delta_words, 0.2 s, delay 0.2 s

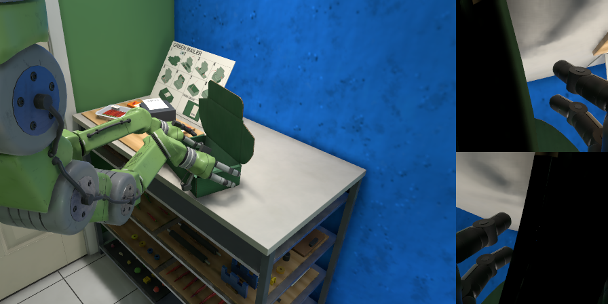R 41 592 900, 78 54 32, -51 24 83, 45, tips 18 -26 146, 18 35 147, -18 26 146, -18 -26 147. L -87 593 1109, 64 55 54, -51 -24 83, 36, tips 18 26 146, 18 -27 147, -18 -26 147, -18 26 146. Base. Camera 1459, 3 49 87, 100 -6 0

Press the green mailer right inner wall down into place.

R right 1 down 1 near 2 tipaway 0 close 1t500501500i500499500m500500500r500500500 L right 0 tipaway 0 close 1t500500500i500500500m500500500r500500499 B500500500
